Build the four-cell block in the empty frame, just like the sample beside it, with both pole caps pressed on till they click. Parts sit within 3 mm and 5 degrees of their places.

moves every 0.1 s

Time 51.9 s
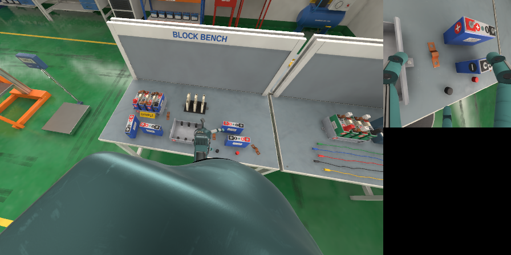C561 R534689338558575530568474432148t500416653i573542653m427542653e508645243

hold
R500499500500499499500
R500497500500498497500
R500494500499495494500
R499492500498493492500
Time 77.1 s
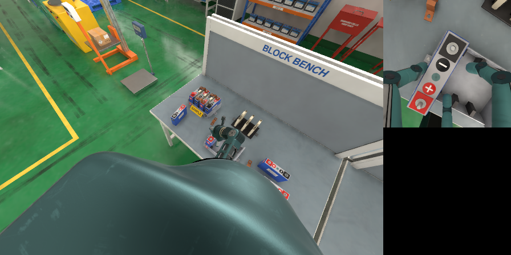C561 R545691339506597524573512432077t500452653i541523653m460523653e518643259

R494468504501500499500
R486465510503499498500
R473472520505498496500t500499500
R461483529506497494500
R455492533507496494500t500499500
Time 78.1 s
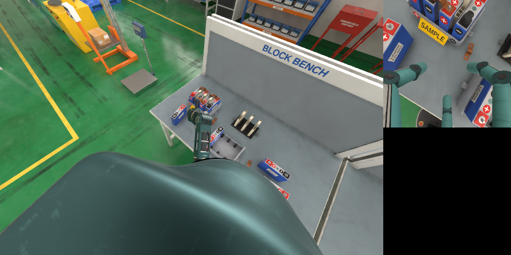C561 R510675366521587546581511442081t500451653i542524653m457525653e509642266

R454501534509496494500
R455501534509496494500
R457500532509497495500
R461500530508497496500
R469502523505497497500
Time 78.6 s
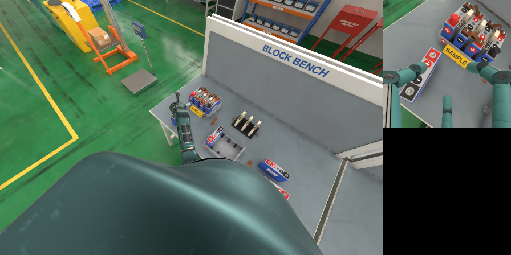C561 R487675384526576560585511449081t500451653i542524653m457525653e501638277

R479503516503498498500
R490502508
hold
hold
R501501499
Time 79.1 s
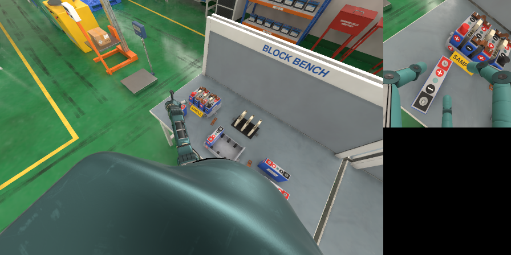C561 R481675389527574562586511451081t500451653i542524653m457525653e498636280

R500502499
R500511499
R500521499
R500527499
R500529499
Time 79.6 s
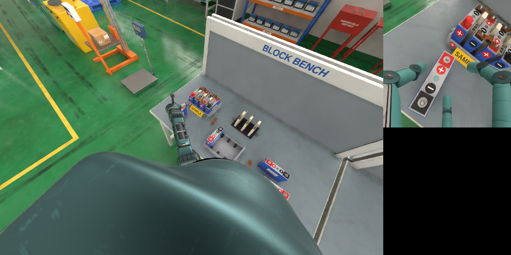C561 R481683388527574562586511451081t500451653i542524653m457525653e498636280

R500528500
R500524500501499500500t500503500i498499500m502499500
R500515500t500509500i493496500m507496500
R500508500500500500500t500512500i490494500m510494500
Rt500512500i489494500m510494500
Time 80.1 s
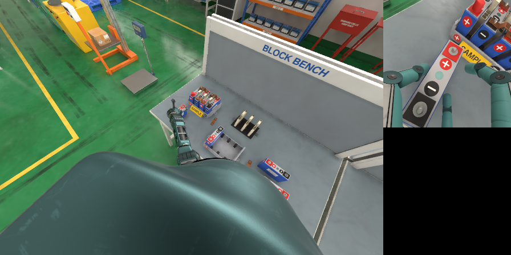C561 R481694389526573563587511451069t500457653i537521653m463522653e497634282

Rt500499500i489494500m511494500
Rt500505498i495497498m505497498
Rt500519494i481489491m519489492
Rt500537485i466480477m534480478
Rt500542478i460477467m540477468
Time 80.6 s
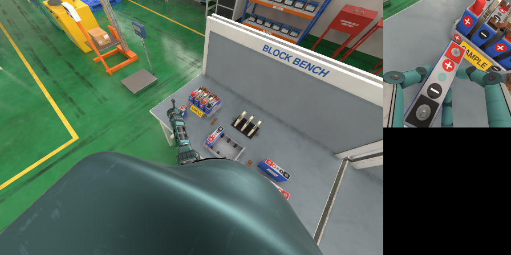C561 R481694389526573563586511451040t500461652i521512648m480511648e497634283

Rt500544477i466480473m533481475
Rt500546477i473484478m527484478
Ri479488485m521487484
Ri482489486m519488485
Ri483489487m518488486
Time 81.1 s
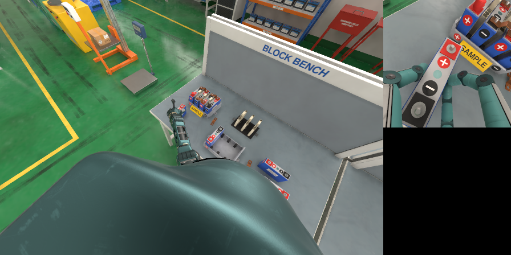C561 R481694388527573562587510451026t500455652i508505642m491505643e497634283

Ri484489488m517488486
Ri485489488m517488485
Ri485488488m516487485
Ri486488488m516487485
R500498499t500550476i486487488m516486485
Ri486487488m515486485
Ri487486488m515485484
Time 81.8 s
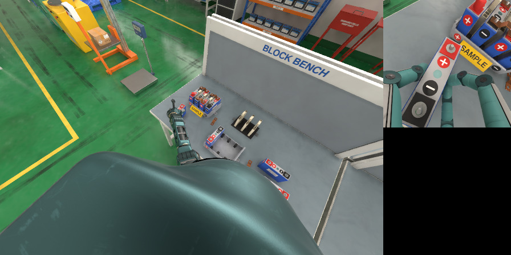C561 R481694388526574562587510451026t500455652i508504643m492505644e497634282

Ri487486488m515485484
Ri488486488m514485484
R500492499i488486489m514484485
R501482499i488486489m514484485
R507468496i489485489m514484485
R516458488502501501500i489485489m513484485
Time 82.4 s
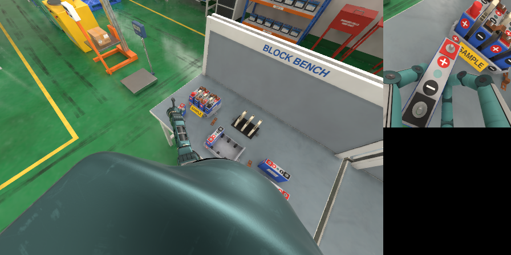C561 R482689387527574562587510451026t500455652i507504643m492505644e498636279

R526456477501502501500i490485489m512484486
R533458471501502500500i491485490m512484486
R538464469501502500500t500549476i491485490m511484487
R540470469501503500500i492485490m511484487
R540473469501503501500i492485491m510483488
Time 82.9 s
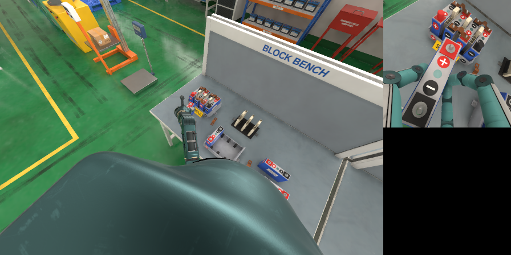C561 R499671373529574561585510448026t500455652i507504643m492505644e505642264

R541476467501503501500i493485491m510483487
R542480466501503500500i493485492m509483488
R543482465i494485492m509483488
R543483465501502500500i494485492m508483488
R543485465501503501500i495484492m508483488
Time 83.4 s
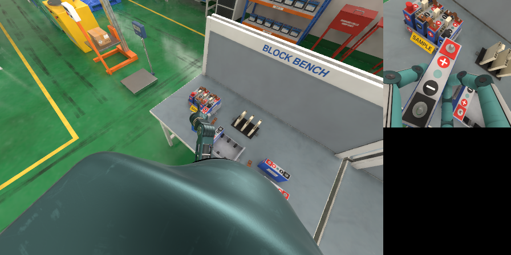C561 R522662355531574560583510445026t500455652i507504643m492505644e509645250

R544488464501503501500i495484493m507483489
R544491464501503500500i496484493m507482489
R543495465501503500500i496484493m507482489
R542502466501503500500i497484493m506482489
R538515470501503500500i497484493m506482489
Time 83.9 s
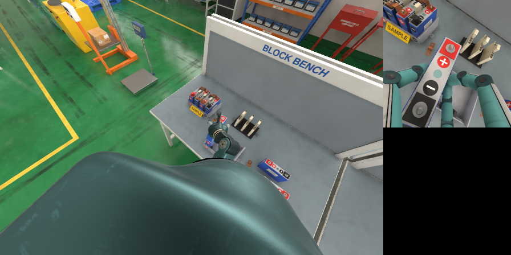C561 R545660336534574558580510441026t500455652i507504643m492505644e507645241

R531530477501503500500i498484494m505482490
R519536485i498484494m506482490
R509531493i497483493m506481489
R502520497i497483494m506481490
R500507498i497483494m506481490
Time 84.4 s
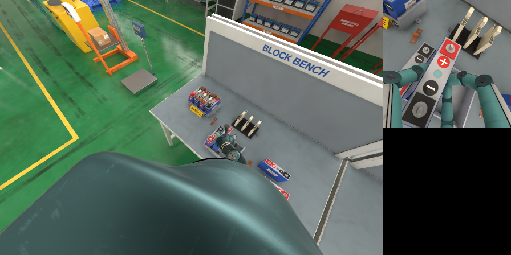C561 R555677329535574558578510439026t500455652i508504643m492505644e503645238

Ri498483494m506482490
R499496499i497483493m506482490
Ri497483492m505482490
R499497499501502500500t500548477i498483493m505482491
R498497498500504499500i498484493m505482491
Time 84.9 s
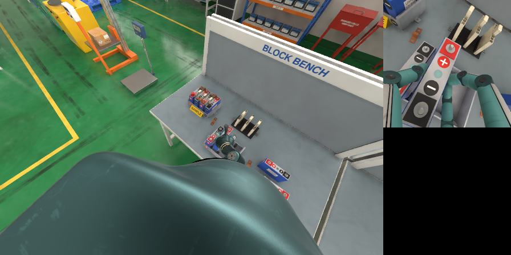C561 R555678330536573557578510438026t500455652i508505644m491505644e503645237

R497499497500505498500i498484493m504482491
R497501497501505498500i498484494m504482491
R498506497501504499500i498484493m504482491
R499511498i498484494m504482491
R499514499i498483493m505482491
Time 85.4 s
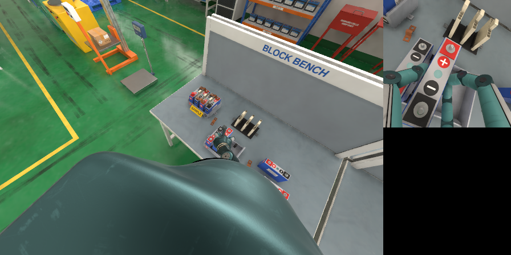C561 R555681329543573554573507432026t500455652i508505644m491505644e501644235

R499516499501500501500t500548476i498483493m505482491
R499514498502500502500i498483493m505482491
R499514497i498483494m505482492
R500513499t500550475i496483492m506481490
R499510499i496482492m507481490
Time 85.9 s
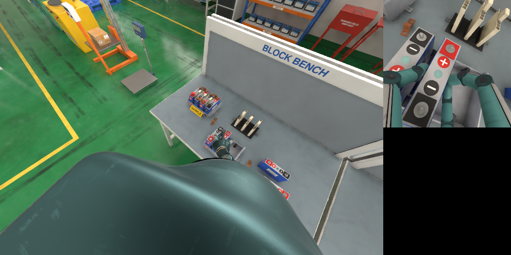C561 R555690329542573555573509432026t500455652i508505644m491505644e501644235

R498506499i496482492m507481490
Ri496482492m507481490
R499498498i496482492m506481490
R499498499i496482492m506481490
Ri496482492m506481490
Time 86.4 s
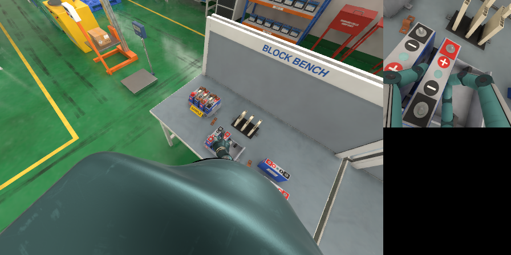C561 R555692329542572555573509432026t500455652i508505644m491505644e501644235

R499500500t500528492i496493497m505492496
Rt500500499i499500500m501500500
Rt500499500i501501500m499500500
Rt500499500i502501500m498501500
Rt500499500i503502500m497501500
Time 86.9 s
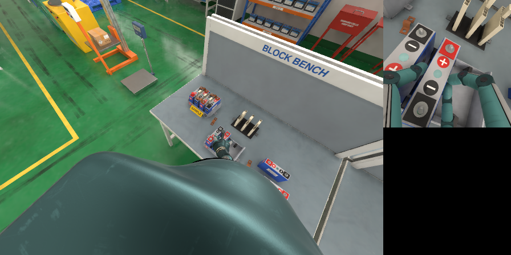C561 R555692329542572555573510432031t500452652i510506644m490506644e501645235

Rt500498500m497502501
Rt500492500i516509505m483510505
Rt500490500i524514507m476514507
Rt500490500i523513507m478513506
Rt500491500i516509504m486508504
R498501501t500492500m493504502
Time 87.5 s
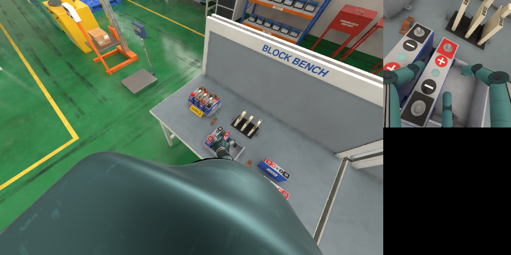C561 R555692329542572555573510432072t500447652i534520652m465520652e501645236

Rt500492500i504502501m496502501
Ri502501500
Rt500492500
Rt500492499i501501500
Rt500491499
hold
hold
hold
hold
Rt500491500
hold
hold
Rt500491500
hold
hold
Rt500491499
hold
hold
Rt500490499
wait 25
Rt500490499
R497497502
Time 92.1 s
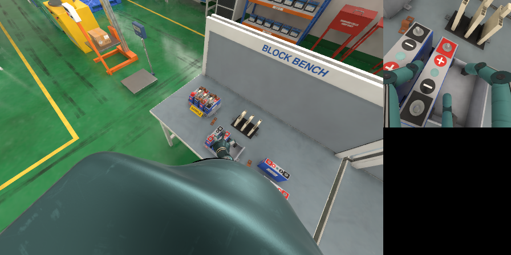C561 R555692329542572555573510432080t500445652i539522652m462522653e501645236

R497488502
R499480501500501500500t500490500
R505476497500505500500
R513478491500510500500
R522484485500515500500t500507500
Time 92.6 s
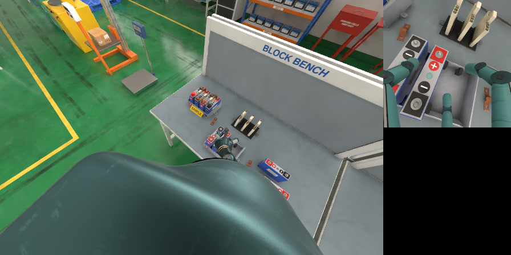C561 R559683327545572552568510427086t500435652i539522652m461522653e501644234

R527489482500517500500t500512500
R528491482500518500500t500512500
R529491482500519500500t500508500
R528491483500518500500t500506500
R528491483500518500500t500505500
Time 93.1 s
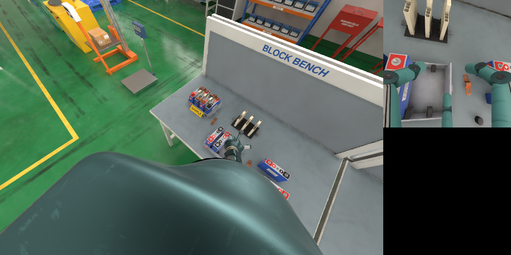C561 R574677317559573535540510409076t500450652i539522652m461522653e500644235

R528491482500518500500t500505500
R528492482500518500500
R528493482499518500500
R529492482499519500500
R529492482500519500500
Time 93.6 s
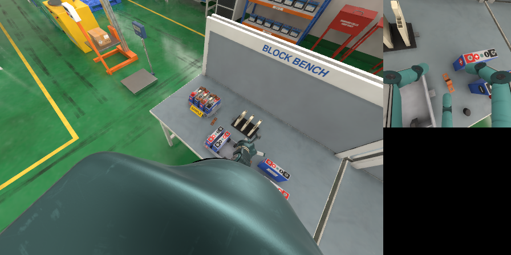C561 R589673306567573513507510401073t500455652i539522652m461522653e503645239

R529493483500518500500
R528493483500518500500
R528493482500518500500
R529493482500518500500
R529493482500518500500
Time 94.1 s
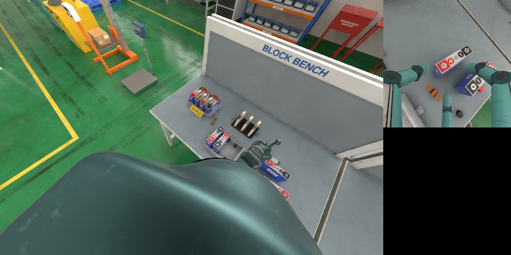C561 R605669296567574490474511404073t500455652i539522652m461522653e511645245

R529492483500518500500
R529492483500518500500
R528492483500518500500
R525493484499516500500
R520495488499512500500
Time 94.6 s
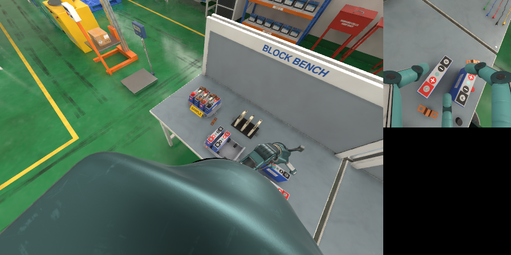C561 R620665286560574469444511418073t500455652i539522652m461522653e523643253

R513497492500509500500
R506498496
hold
hold
R500500500
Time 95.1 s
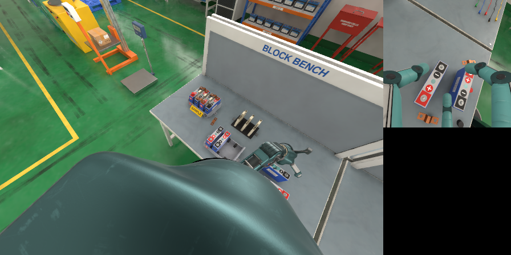C561 R624664284557574464438511422073t500455652i539522652m461522653e527642255

hold
hold
R501501501
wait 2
R500500500
hold
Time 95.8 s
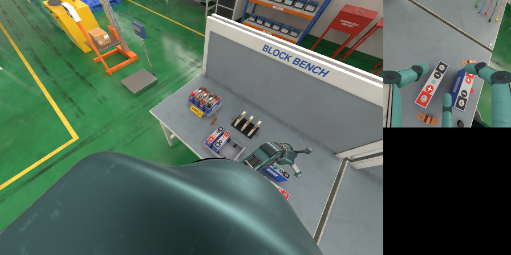C561 R624665284557574464438511422073t500455652i539522652m461522653e527642255

R500502500
R500508500e500507500
R500516500e500516500
R500522500e500521500
R500522500e500521500
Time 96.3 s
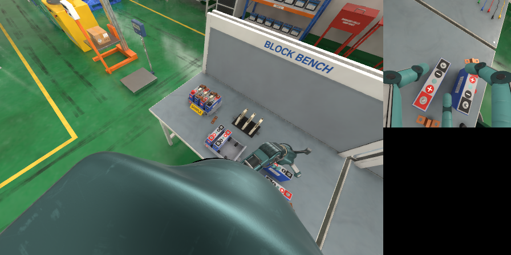C561 R624666284557574464438511422073t500455652i539522652m461522653e527641255

R500519500e500521500
R500512500e501516501
hold
hold
hold
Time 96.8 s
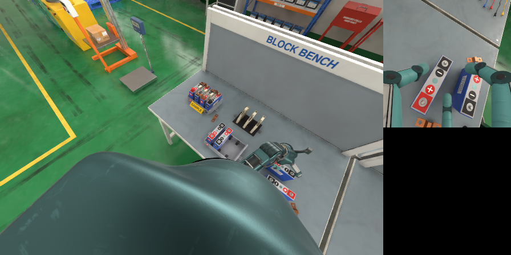C561 R624665284557574464438511422073t500455652i539522652m461522653e527642255

hold
hold
R498512501t500496500i504502500m496502500
R497525501
R497531501
R499531500t500503500i497498500m503498500
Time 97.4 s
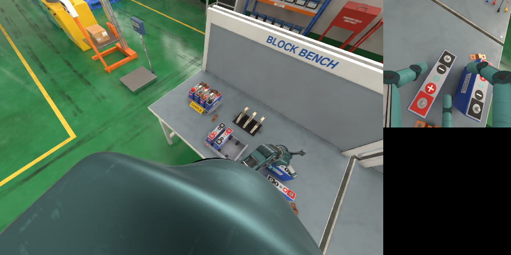C561 R623673284557574464438510422080t500451652i542524652m458524653e525642254

R500527500t500510500i491495500m509495500
R500521500t500512500i490494500m510494500
R500512500t500508500i490494500m511494500
Rt500501500i499500500m501499500
Rt500511497i488493496m512493496
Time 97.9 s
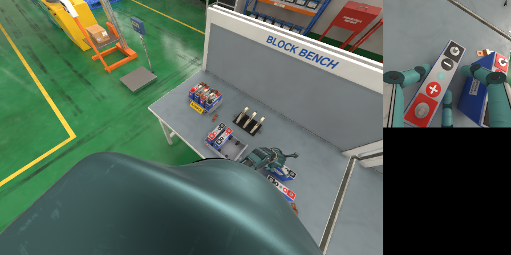C561 R623682284558574464438511422059t500459653i531518652m469518653e524643254

Rt500527491i472484486m528484485
Rt500541480i457475470m542475469
Rt500541478i462478470m536479471
Rt500545476i472483479m528483479
Rt500547478m524486481
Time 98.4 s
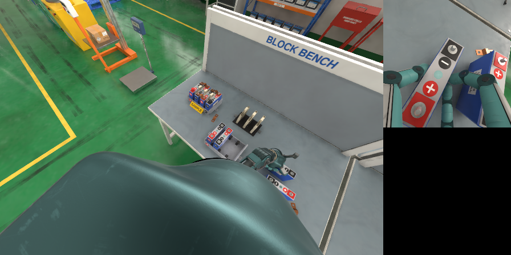C561 R623683284557574464438510422029t500456652i510506643m489506643e524643254

Ri479488483m522487482
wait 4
R500497501
R500497502i480487483m521486482
Ri480487483m521486482
Ri480486483m521486482
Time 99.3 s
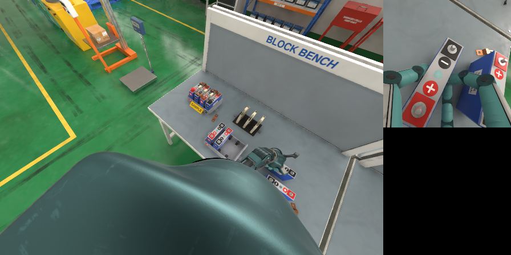C561 R623682284557574464438510422028t500456652i510506644m490506644e524643254

Ri480486483m521485482
R499496500i480486483m521485482
R498487500500499499500i480486482m521485481
R496477501500497499500i480486482m521485480
R490472506501492499500i481486482m520485480
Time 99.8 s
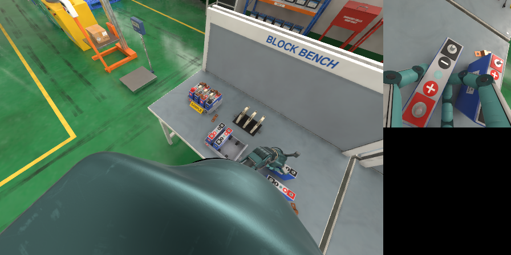C561 R622678284557574465439509421028t500456652i510506644m490506644e523643253

R480473510501487499500i481486482m520485481
R475477512500483499500t500547478i481485483m520485482
R475479513501482499500i482485483m519485482
R475482513501481499500i482485483m519484482
R476483514501481499500i482485483m519484482
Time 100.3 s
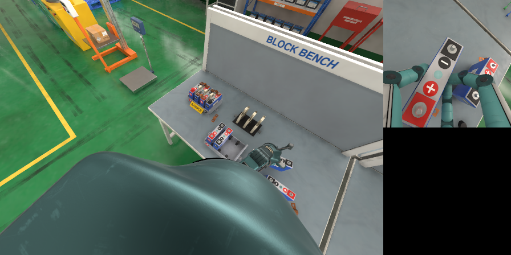C561 R611668291565574483465510407028t500456652i510506644m490506644e515645248

R476484513501481500500i482485483m519484482
R475485513501482500500i483485483m518484482
R475487513501482499500i483485483m518484482
R475488513501481499500i483485483m518484482
R475490513501481500500i483485483m518484482
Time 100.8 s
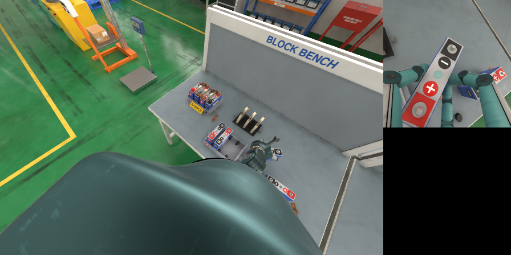C561 R598663299567574507500509400028t500456652i510506644m490506644e508645243

R476491513501482500500i483485483m518484482
R476493513501482500500i483485483m518484482
R475494513502482500500i483484484m518484483
R475496513502481500500i484484484m517484483
R475497513501481500500i484484484m517484483
